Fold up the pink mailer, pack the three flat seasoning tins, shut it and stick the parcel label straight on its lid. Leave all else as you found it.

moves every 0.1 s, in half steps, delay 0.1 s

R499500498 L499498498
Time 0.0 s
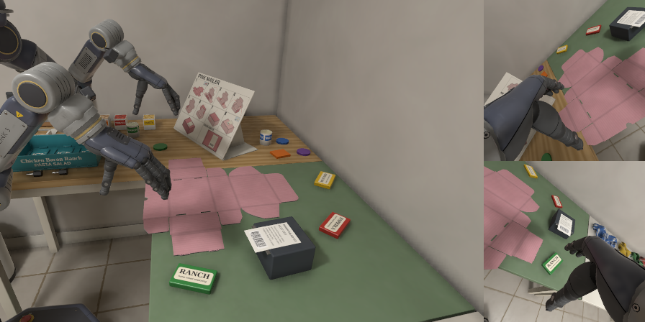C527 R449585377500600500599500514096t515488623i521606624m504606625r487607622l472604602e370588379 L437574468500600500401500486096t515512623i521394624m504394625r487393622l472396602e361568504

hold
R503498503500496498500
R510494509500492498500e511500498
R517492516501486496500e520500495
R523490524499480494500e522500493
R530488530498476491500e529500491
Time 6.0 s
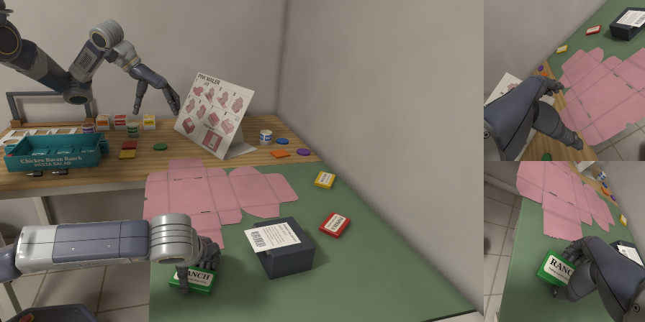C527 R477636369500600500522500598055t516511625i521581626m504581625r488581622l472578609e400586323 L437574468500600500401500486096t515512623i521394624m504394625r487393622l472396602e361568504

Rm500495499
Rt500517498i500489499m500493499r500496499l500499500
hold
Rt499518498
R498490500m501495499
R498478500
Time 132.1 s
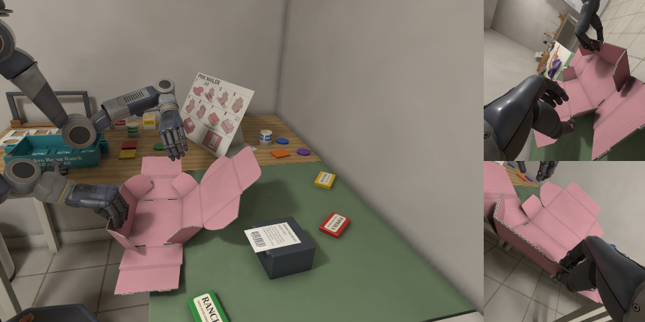C527 R424628407535593509590463524000t516537624i522550626m504549624r487547622l472549610e347597325 L451607462535590473499529596038t515479624i521427625m504426625r488426621l473424609e377590463

hold
L497496497
hold
hold
Rt501527488i497482492
hold
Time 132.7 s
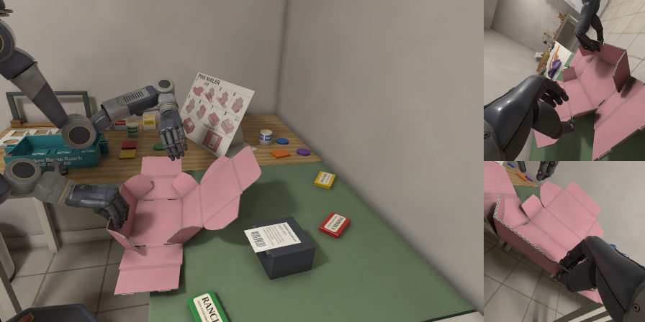C527 R424628407535593509590464524000t516537624i522550626m504549624r487547622l472549610e347597325 L451607462535590473499529596038t515479624i521427625m504426625r488426621l473424609e377590463

hold
L508518494496510501500
L519538490492518500500
L523542489492516500500
L519540488494512501500
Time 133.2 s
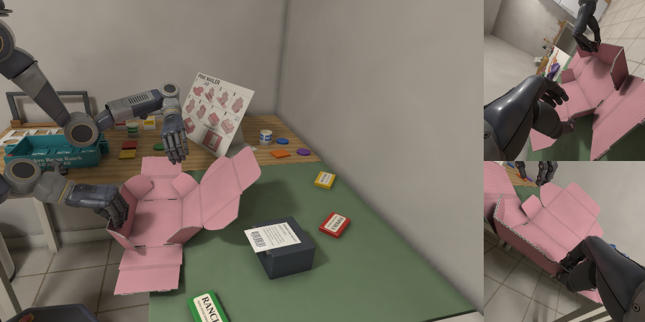C527 R424628407535593509590463524000t516537624i522550626m504549624r487547622l472549610e347597325 L453611461532589468505533594038t515479624i521427625m504426625r488426621l473424609e379589464

Rt500527488m500497499r502495497 L514536485496508499500
L510532484
L510532484500500500500
Rr501496498 L510530484
R499500498 L504518491
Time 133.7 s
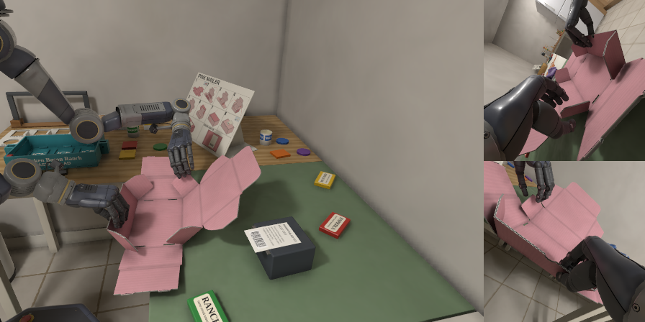C527 R424628407535593509590464524000t516537624i522550626m504550625r488547621l472549610e347597325 L457621457530588462511536593038t515479624i521427625m504426625r488426621l473424609e383586465

hold
hold
hold
L499498498t500496500i500505500m500504500r500505500l500505500
hold
Lt500496500i500505500m500504500r500505500l500505500
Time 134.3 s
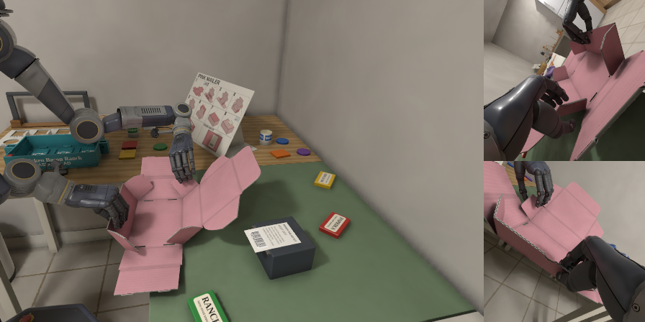C527 R424628407535593509590464524000t516537624i522550626m504550625r488547621l472549610e347597324 L458624456530588462511536593036t515478624i521428625m504427625r488428621l473426609e383586465

Lt500496500i500505500m500504500r500505500l500505500
Li500505500m500504500r500505500l500505500
Lt500497500i500505500m500504500r500505500l500505500
Lt500496500i500505500m500504500r500505500l500505500
Lt500496500i500505500m500504500r500505500l500505500
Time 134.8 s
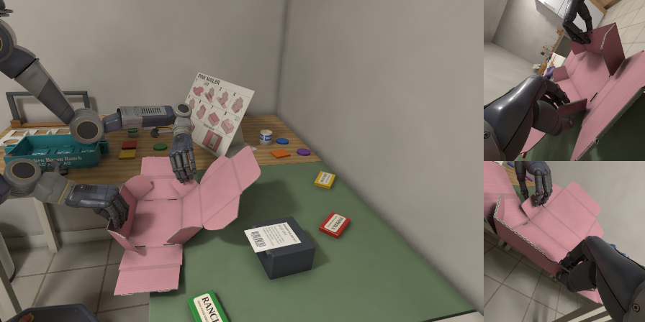C527 R424628407535593509590464524000t516537624i522550626m504550625r488547621l472549610e347597324 L458624456530588462511536593022t515473624i521437625m504434625r488436622l472434609e383586465

Lt500496500i500505500m500504500r500505500l500505500
Lt500496500i500505500m500504500r500505500l500505500
Lt500496500i500505500m500505500r500505500l500505500
Lt500496500i500506500m500505500r500505500l500505500
Lt500496500i500505500m500505500r500505500l500505500
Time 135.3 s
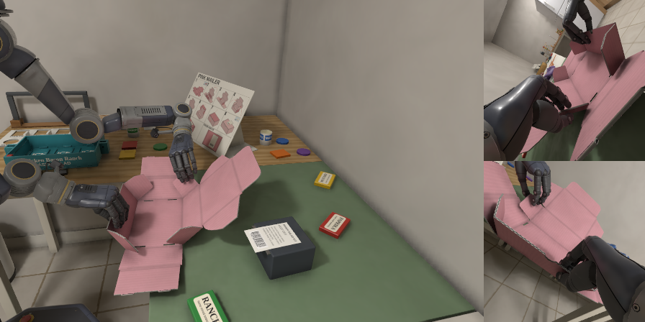C527 R424628407535593509590464524000t516537624i522550626m504550625r488547621l472549610e347597324 L458624456530588462511536593009t515466624i521445626m504441625r488444622l472442609e383586465

Lt500501500m500505500r500500499
Lt500501500m500505500
Ri497481491r500497498 Lt500493498i500504498m500501499r500502499l500504500
Lt502480493i499511496m500503498
Lt503474490i499513494m501504497r501502499
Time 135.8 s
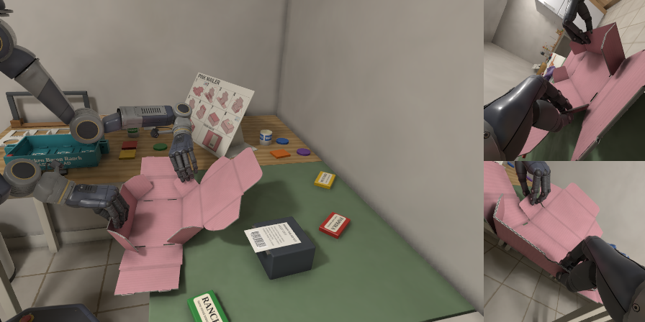C527 R424628407535593509590464524000t516537624i522550626m504550625r488548621l472549610e347597324 L458624456530588462511536593002t515466624i521450625m504447625r487445621l472448609e383586465

Lt503477491m501505497r501504498
Li497514494m501506497
Lr500503499
hold
Lt503475489i499517492m500506497
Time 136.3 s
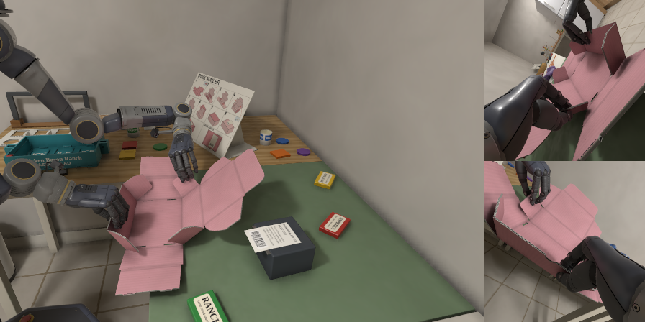C527 R424628407535593509590464524000t515537624i521550626m504550625r487548621l472549610e347597324 L458624456530588462511536593000t515462624i520450626m505447624r488446621l472451609e383586465

Lt503478491i500515493m500505498
Lm500504498
L498500500t503478491
hold
hold
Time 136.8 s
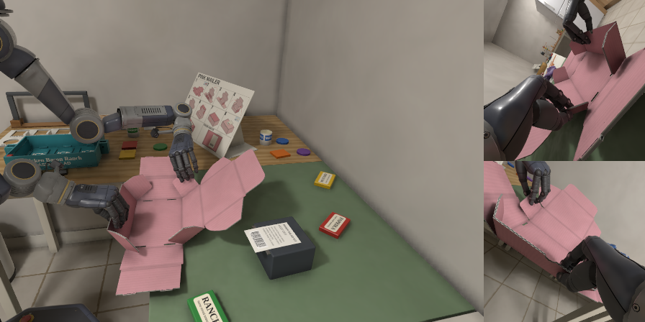C527 R424628407535593509590464524000t515537624i521550626m504550625r487548621l472549610e347597324 L458624456530588462511536593000t516463624i524451625m505448624r487447621l472451609e383586465

Lt503474489i495515493m500505498
Lt503471487i494517492r501503499
Lt504468484i496520490m500506497
Lt505469485m500507496r501504498
hold
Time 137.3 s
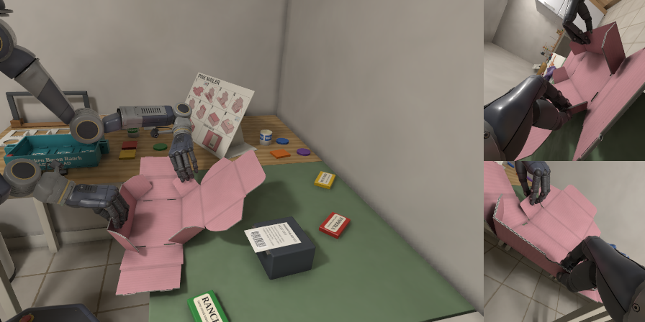C527 R424628407535593509590464524000t515537624i521550626m504550625r487548621l472549610e347597324 L458624456530588462511536593000t515462624i521450625m504448624r488447621l472451609e383586465

hold
L494498490509490496500
L486496482518480492500
L479496478519476488500
L477500478518478486500
L475504477518478486500
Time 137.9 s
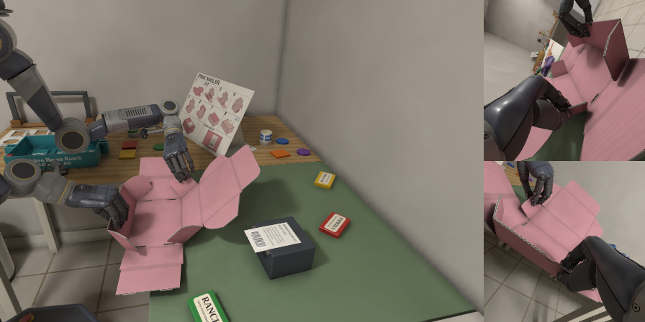C527 R424628407535593509590464524000t515537624i521550626m504550625r487548621l472549610e347597324 L456623453540589478500524597000t514462624i521450625m504448624r488447621l472451609e374593459

L473508477518478484500
L471514476516480483500
L470518478516482483500t507469485m501506498r500503499
L472524479516484483500
L474526479516484485500
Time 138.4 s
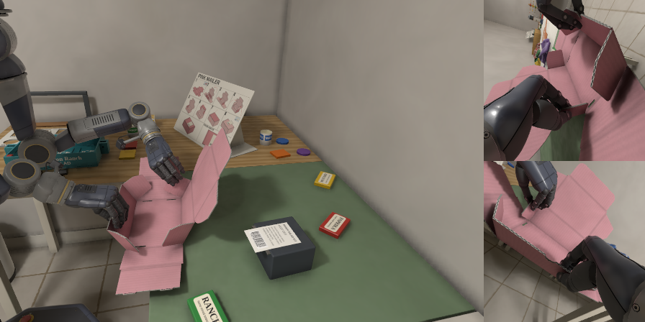C527 R424628406535593509590463524000t515537624i521550626m504550625r487548621l472549610e347597325 L450624449557582501485509598000t514462624i521450625m504448624r488446621l472451609e354599448

L477528484515486487500
L482530487513490489500
L490526491508494494500
Rt502527488i499482492 L495524495505496497500
L500522498
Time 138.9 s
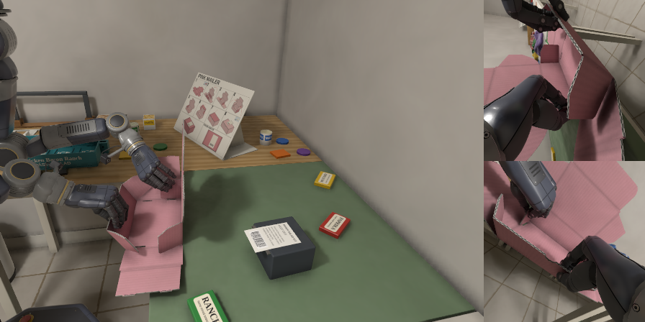C527 R424628406535593510590463524000t515537624i521550626m504550625r487548621l472549610e347597325 L445627446565574516476501597000t514461624i520450626m505448624r488448620l472451609e338599442

L502520500
L502516500
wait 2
Rt501514495i500491497m500498500r500498499
Rt501500500i500501500m500499500r500499500
Rt500499500m500501500r500502500l500502500
Rt500498499i500502500m500503499r500503500l500503500 Lt508470485i498522489m500505498
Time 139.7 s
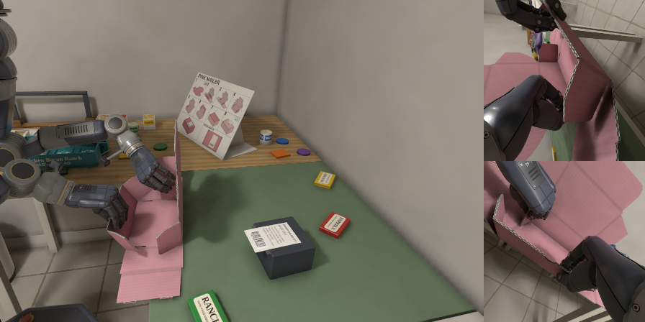C527 R424628406535593509590463524000t515535624i519551626m504550625r487548622l472549610e347597325 L445628446566573517476500597000t514461624i520450626m505449624r488448620l472451609e337599441

R500498500t500497499i499503500m500504499r500504500l499504500
Rt500493500i499513501m500510500r501508500l499512501
Rt500485500i500517500m500513500r500519501l500521500
Rt500488501i502516500m500516501r500515500l501518500
Rt500494500i502509499r500509500
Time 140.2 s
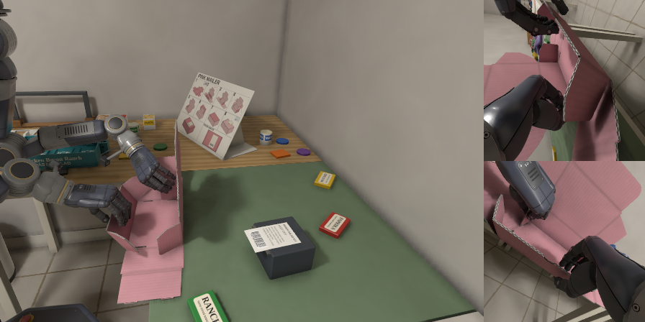C527 R424627406535593509590463524026t515524624i519566626m504563625r487564622l471567610e347597325 L445628446566573517476500597000t515461624i521450626m505448624r488448620l472451609e337599441

Rr500506500l501505499
Ri501501500m500502500
hold
hold
R502500500
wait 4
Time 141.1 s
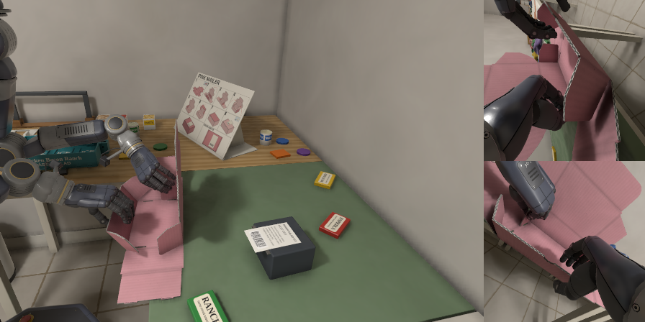C527 R424627406535593509590463524036t515521624i521572626m504572625r487572622l473575609e347597325 L445628446566573517476500597000t515461624i521450626m505448624r488448620l472451609e337599441

R496486499
R486462497
R486438499
R497422505500498500500
R516414518500496498500
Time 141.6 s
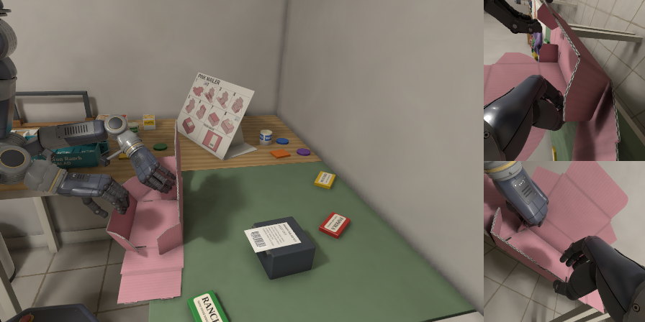C527 R422617406535593510590463524036t515521624i521572626m504572625r487572622l473575609e347597324 L445628446566573517476500597000t515461624i521450626m505448624r488448620l472451609e337599441

R538410532501496496500
R553420544501496494500
R558442555502496490500 Lt509470485i497523488m500504498
R559462564503496488500
R556476567503496488500
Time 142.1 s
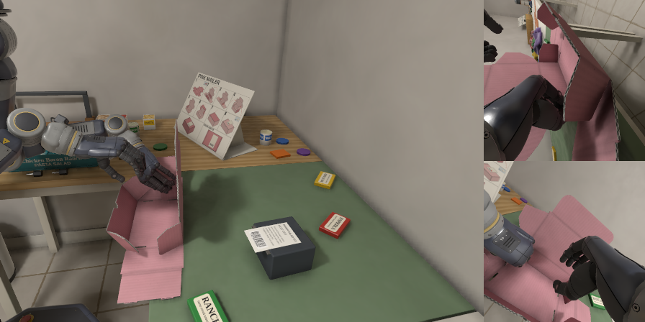C527 R433597417541591513586458527036t515521624i521572626m504572625r487572622l473575609e361600339 L445628446566573517476500597000t515461624i521450626m505448624r488448620l472451609e337599441

R556482567504494491500
R554486567504494491500
R551490552504496493500
R548494530503498495500
R546498515
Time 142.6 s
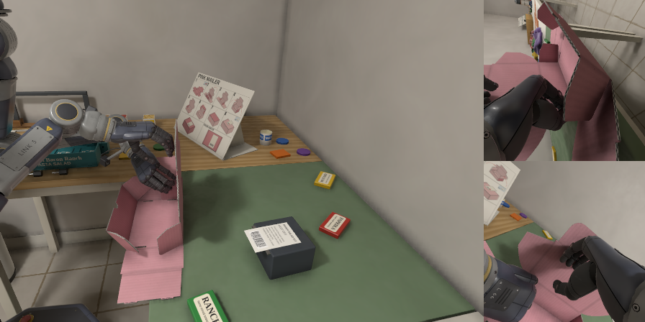C527 R448593434547587517582450529036t515521624i521572626m504572625r487572622l473575609e374598352 L445628446566573517476500597000t515461624i521450626m505448624r488448620l472451609e337599441

R543502509
R540504506m500501500e511494515
R538506505
R534508506m500502500
R532508504m500503501
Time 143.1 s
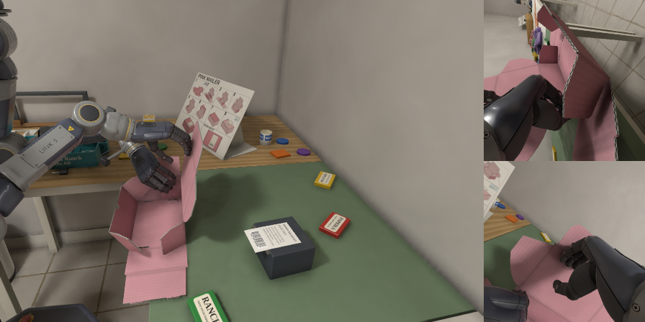C527 R459593436547586517581449529035t515521624i521572626m504570625r487572622l473575609e378596356 L446628446566573517475500597000t515461624i521450626m505448624r488448621l472451609e337599441

R524508502
R512504501
R492498498m500503501
R467492492m500503500
R448490485
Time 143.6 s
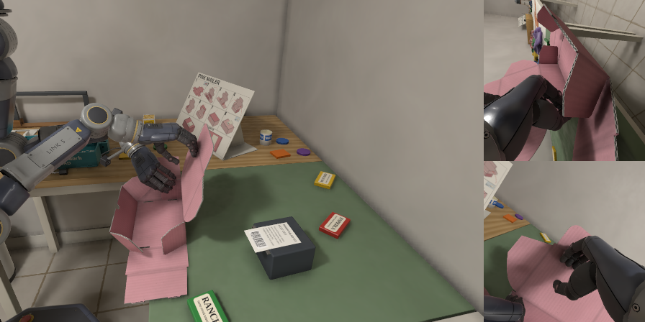C527 R460594436548586517581449529036t515521624i521572626m504573626r487572622l473575609e379596357 L446628446566573517475500597000t515461624i521450626m505448624r488448621l472451609e337599441

R444492478m499502500
R443496472
R444500468m500499500 Lt509470485i497524488m499503499
R457500475
R481500487
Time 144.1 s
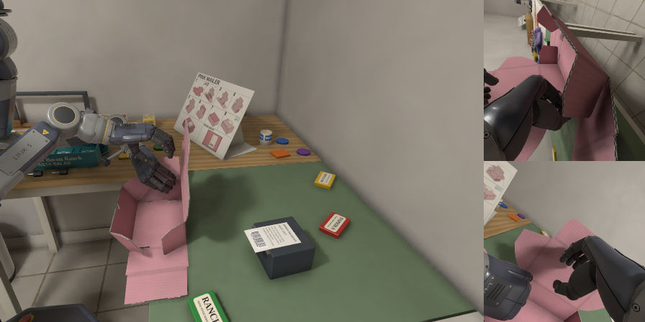C527 R445593429548586518581449529037t515521624i521572626m504573625r487572622l473575609e370599349 L446628446566573517475500597000t515461624i521450625m504448625r488448621l472451609e337599441

Rm500499500
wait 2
R500500500
hold
R500500502
hold
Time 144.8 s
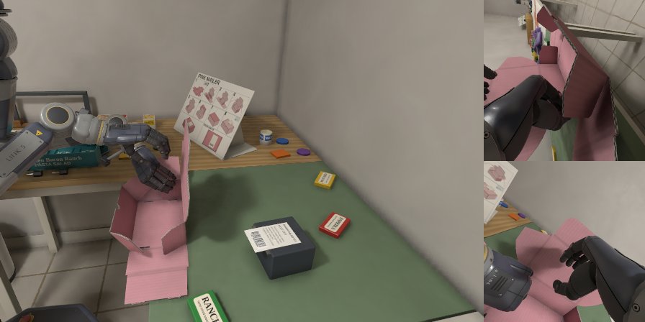C527 R445593428548586517581449529036t515521624i521572626m504572625r487572622l473575609e370599349 L446628446566573517475500597000t515461624i521450625m503448625r488448621l472451609e337599441

hold
hold
R471528474498496508500t500492501i500509500m500509500r500509500l500507500
R443554449496492516500t500483501i500517500m500517500r500514500l500514500
R431562438496490517500t500477500i500523500m500523500r500521500l500519497
R434564443498490518500t500476498i500521499m500525499r500522500l500519494
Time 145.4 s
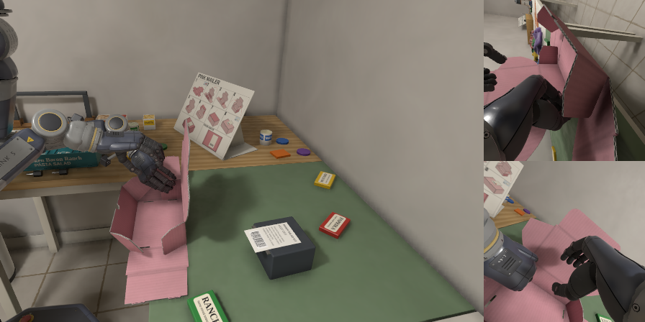C527 R439599423542589517583455532054t515513625i521581626m504582626r487581622l473583609e364600342 L446628446566573517476500597000t515461624i521450625m503448625r488448621l472451609e337599441

R452574459499492514500t500483498i500514499l500513495
R474582479498496510500i500508499m500508500r500510499
R491586496i500504499m500502500r500506499l500504498
R501586504499500504500
R507580506
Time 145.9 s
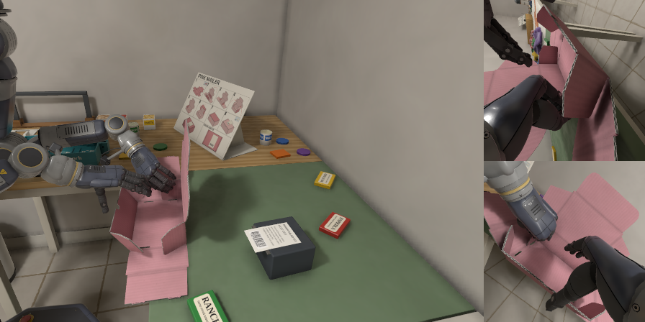C527 R427619414531593518585464538096t515488623i521605625m504606625r487605622l472603603e350598329 L446628446566573517475500597000t515461624i521450625m503448625r488448621l472451609e337599441

R509572504
R508562502498500501500
R506552501
R502544500499500504500
R500538502499500506500 L498514500
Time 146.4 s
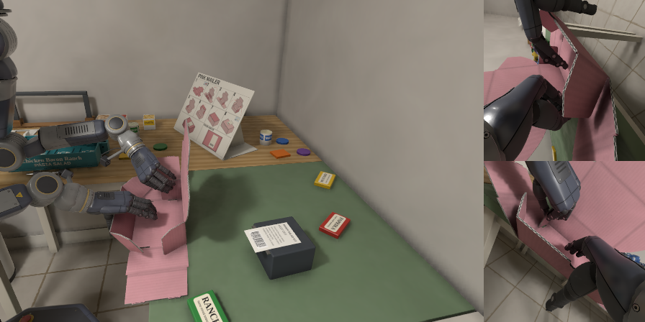C527 R429638415530594517586466538096t515488623i521606624m504606625r487607621l472604602e350598329 L446628446566573517475500597000t515461624i521450625m503448625r488448621l472451609e337599441

R500522500 L500506498497496505500
L504498499496492507500
Rm501496502 L510492502493498511500
L512488509488504514500
Rm501495502 L517486514486508515500i497524487m501503499
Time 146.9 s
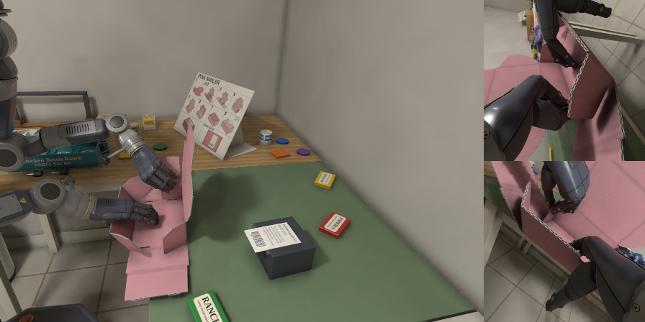C527 R429642415529594517586466538096t515488623i521607624m504610624r487607621l472604602e350598330 L446627446562576516473502596000t516461624i521450625m503448625r488447621l472451609e339600442

Ri500499500m500494502 L521486515484512517500
Ri500498501 L522486518484514517500
Rm500493503 L524488518484514517500
Rm500492503 L526492521483516519500t508471486m500505497r501505498
L525494523481518518500
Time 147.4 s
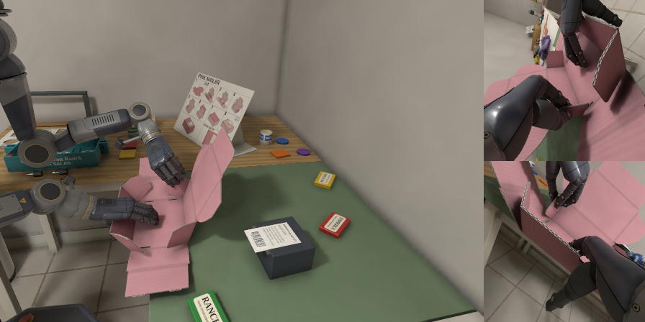C527 R429642415530594517586466538096t515488623i521607624m504609624r487607621l472604602e350598330 L451624449551586498483512598000t516461624i522450625m504447626r487445622l472451609e357599449

Rm501491502 L524496520482518514500
L522500520483518510500
Rm501491502 L518502519484518508500
Rm500490502 L513502515486516505500
L508502510491508502500
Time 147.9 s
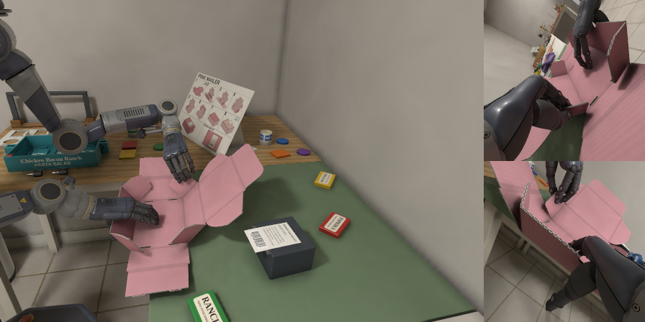C527 R429641415530594517586466538096t515488623i521606624m504609625r487607621l472604602e350598330 L456623454536590475498527596000t516462624i522451625m504447625r488445622l472451609e375592459

Rm500490502
Rm501489502
hold
Lt507468484i496525486r500506497
Rm500488502 Lt507466482m501506497e490500514
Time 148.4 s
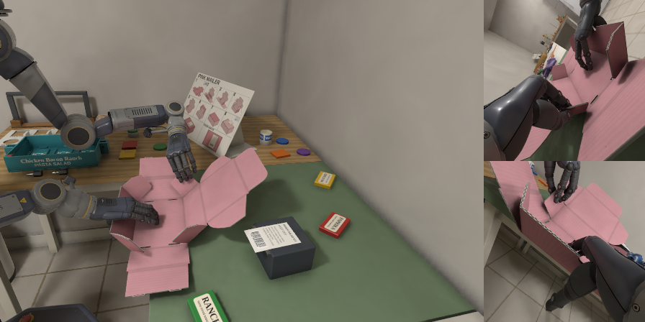C527 R429641415530594517586466538096t515488623i521605624m504608625r487607621l472604602e350598330 L457623455533589470502531595000t516462624i522451625m504447625r488445622l472451609e378590461

Li496526485e486500525
Le485500527
Rm501487502 L500500500500500498500e485498527
Le487496528
Le487496528
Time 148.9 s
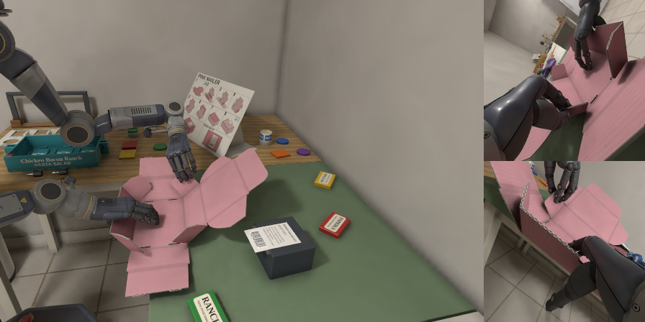C527 R429641416530594517586466538096t515488623i521605624m504608625r487607621l472604602e350598330 L457623455533589470502531595000t516462624i522451625m504447625r487446621l472451609e375590467

Le487494530
Ri499500500m500487503 Lt506469485i497523487e487492530
Rm500486503 Lt503485495i498511495m500502499r501502499
Lt500501500i500499500m500499500r500499500
L500498500t500502500i501498500m500498500r500498500l500498500
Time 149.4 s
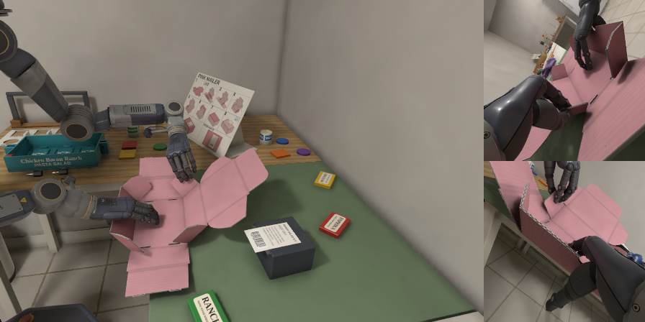C527 R429641416530594517586466538096t515488623i520605624m504608625r487607621l472604602e350598330 L457623455534589470502531595000t516463624i521450625m504447625r487446621l472451609e372588474

Ri501501500m501486502 Lt501502500i501497500m500497500r500497500l500496500
Lt501503500i500497500m500496500r500496500l499495500
Rm501486502 Lt500508500i500487501m500491500r500491500l500486500
Lt499515500i500481501m500487500r500488500l501480500
Lt499521500i500480500m500478500r500478500l501476500
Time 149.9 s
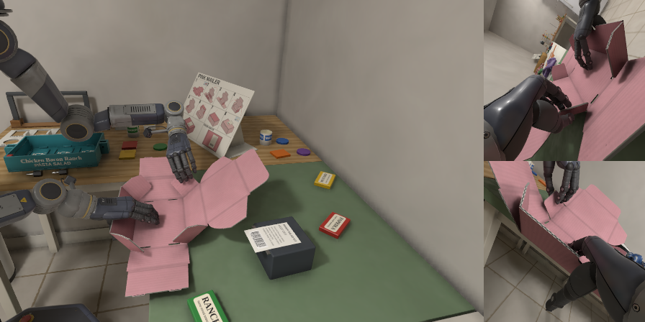C527 R430641416530594517586465538096t515488623i521605624m504607625r487607621l472604602e350598330 L457623455534589470502531595016t516470624i522440626m504439625r487438621l472440610e372588474

Lt500519500i500479499r500483501l500482500
Rm500485502 Lt500511500m500486500r500487500l501489500
Ll501494500
Li499498500l500495499
hold
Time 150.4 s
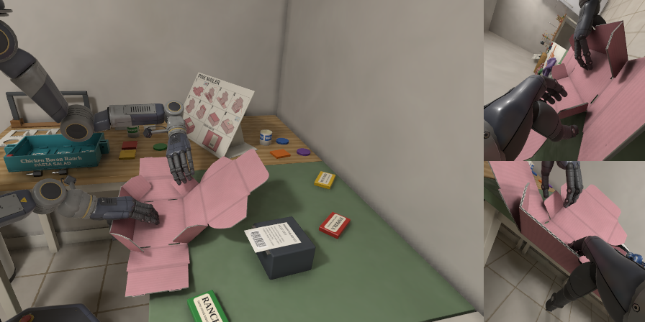C527 R430641416530594517586465538096t515488623i521605624m504607625r487607621l472604602e350598330 L457623455534589470502531595060t515491625i522416625m504416625r487416622l473415610e372588474

hold
Rm501485501
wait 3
L499498498
L498496500
Rm500485502 L492478506e492498515
L482454514e487496519
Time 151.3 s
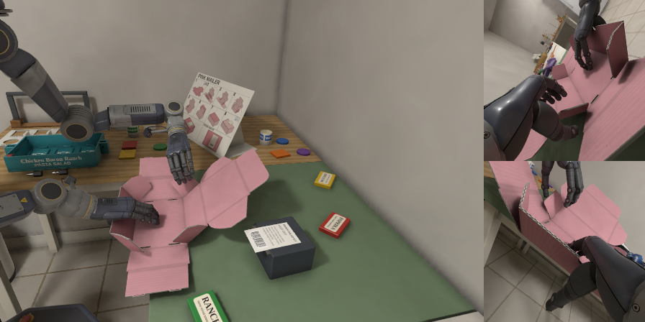C527 R430641416530594517586466538096t515488623i521605624m504607625r487607621l472604602e350598330 L457623455534589470502531595061t515491625i521415625m504415625r487416622l472413609e372588474

L475440519500498500500
L471438520500494502500
Rm501484503 L457440514496476509500
L440442508494452517500
L431450504491434520500
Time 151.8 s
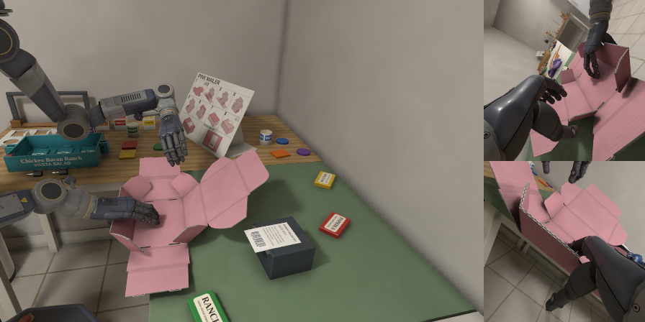C527 R430641416530594517586466538096t515488623i521605624m504607625r487607621l472604602e350598330 L450608460534590472493532595061t515491625i521415625m504415625r487416622l472413609e366590475

R493516496 L430460501489428520500
L430476501486426515500
L427492503484424508500
L428508507484426500500
L430522510483430494500
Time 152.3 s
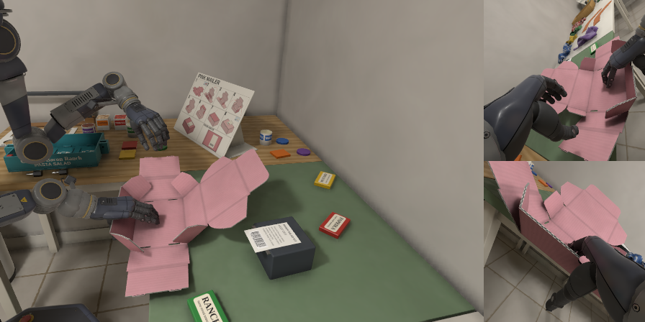C527 R430641416530594517586465538096t515488623i521605624m504606626r487607621l472604602e350598330 L431600461535592484432537564061t515491625i521415625m504415625r487416622l472413609e345600449

Rm501484502 L432532510484432490500
L434536509484432488500e477426315
L450540512489442487500
Rm501484501 L488546524497466487500
Rm500484501 L519552533505484489500
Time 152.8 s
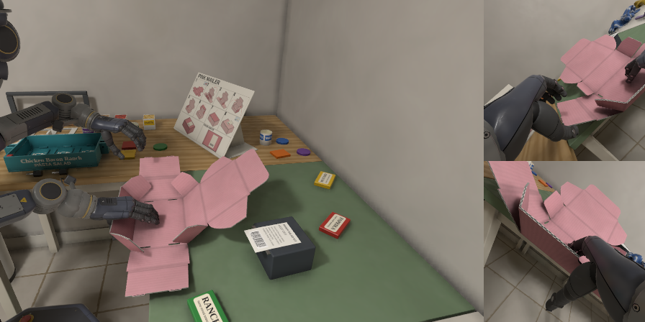C527 R430641416530594517586465538096t515488623i521605624m504607626r487607621l472604602e350598330 L414608465550586499414550506061t515491625i521415625m504415625r487416622l472413609e336586402

L532554539509492490500
L535546533511494490500
L537530524508496494500
L537504509505500497500
L534472486508506502500e499506512
